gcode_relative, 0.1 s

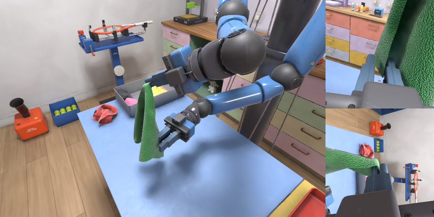R 652 45 381, 41 -78 -47, 14 -45 88, 2. L 667 86 184, 98 21 -6, 21 -98 0, 19. Base. Camera 850 402 607, -42 -66 -62, -83 56 -3

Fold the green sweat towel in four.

T1 G91 G1 X0.0 Y0.0 Z0.0 A0.0 B0.0 C0.0 S0.2
T2 G91 G1 X1.2 Y1.0 Z-0.3 A0.1 B-0.4 C0.7 S19.4
